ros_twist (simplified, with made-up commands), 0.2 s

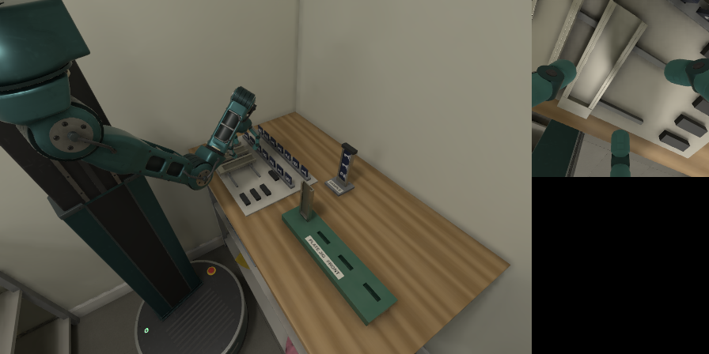R -8 467 962, -1 2 -100, 96 -27 -2, 81, tips 0 -49 153, 43 25 152, -42 24 152. Base. Camera 616 -28 1551, -52 51 -69, 73 68 -5

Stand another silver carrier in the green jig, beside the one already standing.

twist: {linear: {x: -0.036, y: 0.012, z: -0.076}, angular: {x: -0.11, y: -0.04, z: -0.04}}
gripper: {position: 0.081}
thumb: {thumb_x: 0.000, thumb_y: 0.000, thumb_z: 0.000}
index: {index_x: 0.000, index_y: 0.000, index_z: 0.000}
middle: {middle_x: 0.000, middle_y: 0.000, middle_z: 0.000}
cmd_vel: {linear: {x: 0.000, y: 0.000}, angular: {z: 0.00}}
